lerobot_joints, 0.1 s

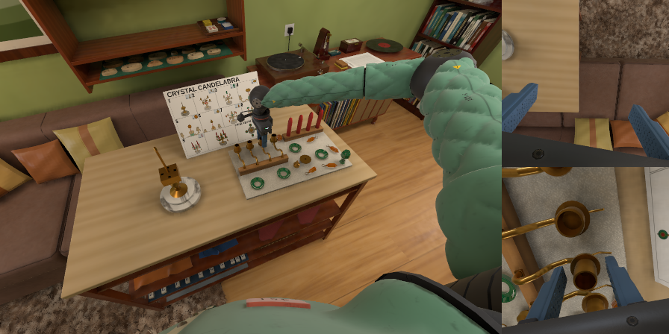R joints 88 37 -110 95 -92 73 -42, 789 -203 72, -7 -1 -100, 98 17 -7, 48. L joints 21 109 -9 110 114 -95 16, 538 597 556, 0 0 -100, 0 100 0, 110. Torso joints 747. Base. Head -9 50. Camera 137 -67 705, 63 -8 -78, -16 -99 -3
{"right_j1.pos": 87.9, "right_j2.pos": 36.9, "right_j3.pos": -109.9, "right_j4.pos": 94.8, "right_j5.pos": -92.3, "right_j6.pos": 73.3, "right_j7.pos": -41.6, "right_grip.pos": 43, "left_j1.pos": 21.0, "left_j2.pos": 109.5, "left_j3.pos": -8.5, "left_j4.pos": 109.6, "left_j5.pos": 113.6, "left_j6.pos": -95.3, "left_j7.pos": 16.0, "left_grip.pos": 100, "t1.pos": 747.1, "forward.pos": 0.0, "left.pos": 0.0, "turn_left.pos": 0.0, "pan.pos": -9.3, "tilt.pos": 50.1}

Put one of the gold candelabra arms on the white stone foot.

{"right_j1.pos": 87.8, "right_j2.pos": 37.0, "right_j3.pos": -109.9, "right_j4.pos": 94.8, "right_j5.pos": -92.3, "right_j6.pos": 73.2, "right_j7.pos": -41.6, "right_grip.pos": 7, "left_j1.pos": 21.7, "left_j2.pos": 109.5, "left_j3.pos": -9.2, "left_j4.pos": 109.5, "left_j5.pos": 113.6, "left_j6.pos": -95.3, "left_j7.pos": 15.9, "left_grip.pos": 100, "t1.pos": 747.1, "forward.pos": -0.1, "left.pos": -0.1, "turn_left.pos": 0.0, "pan.pos": -9.3, "tilt.pos": 50.1}
